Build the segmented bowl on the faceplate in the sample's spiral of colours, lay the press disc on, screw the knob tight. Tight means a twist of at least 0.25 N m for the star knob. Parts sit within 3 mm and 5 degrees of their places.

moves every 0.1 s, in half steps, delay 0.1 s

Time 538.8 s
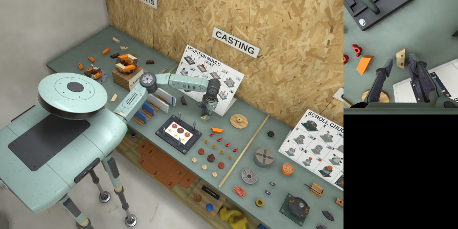C554 R567815485500600500458500591040e478765498

R500500500
hold
R500506500
R502514499500502500500
R502524499
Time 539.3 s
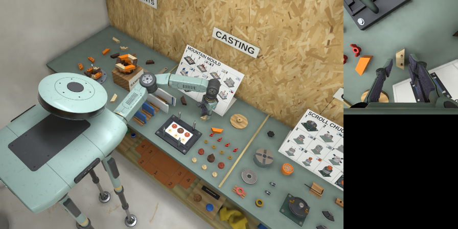C554 R567816485500600500458500591040e478766499

R502532499
R503530501500500500495
R501522502
R500512500
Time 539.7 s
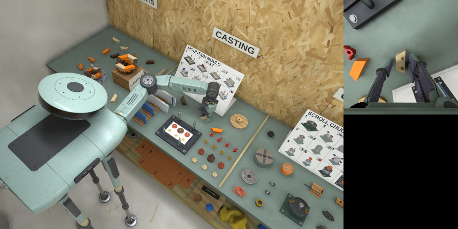C554 R567822485500600500459500591036e478768499

hold
hold
R500500500500500500478
hold
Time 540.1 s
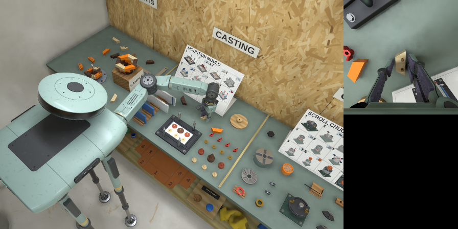C554 R567823485500600500459500591032e478769499

hold
hold
hold
hold
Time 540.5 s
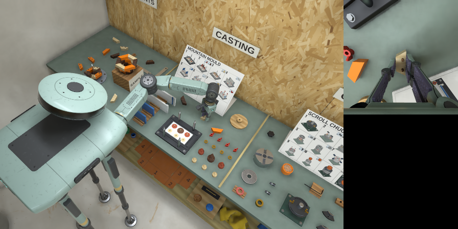C554 R567823485500600500459500591023e478769499

hold
hold
R500486500
R498468501
R494434501
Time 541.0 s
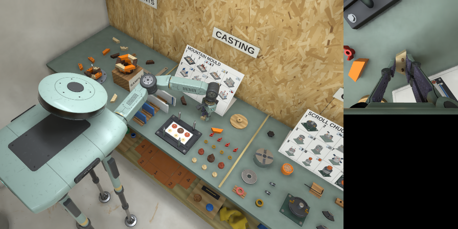C554 R567820485500600500459500591023e478767499

R483408503500502500500
R463396504500506500500
R446406508500506500500
R443436507500506500500e454460512
